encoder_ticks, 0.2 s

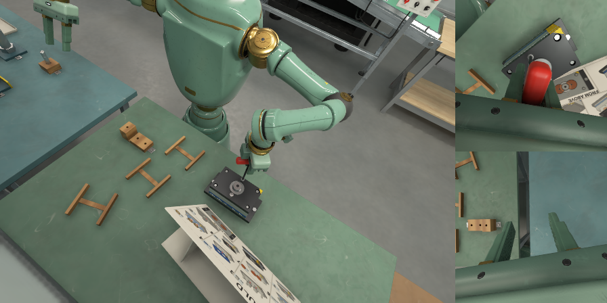R joints 101 64 -65 123 -132 116 9, 464 -272 311, 46 8 -88, 18 -98 0, 51. L joints 68 81 -50 115 -135 127 117, 390 422 181, -1 1 -100, 77 63 0, 20. Torso joints 324. Base. Camera 772 482 798, -52 -20 -83, -54 83 14
3201,2779,1311,3452,541,3368,2148,51,2817,2973,1475,3358,515,3491,3376,20,324,0,0,2048

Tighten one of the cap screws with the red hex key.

3201,2779,1311,3451,541,3367,2148,51,2838,2972,1450,3353,522,3477,3072,1,324,0,0,2048
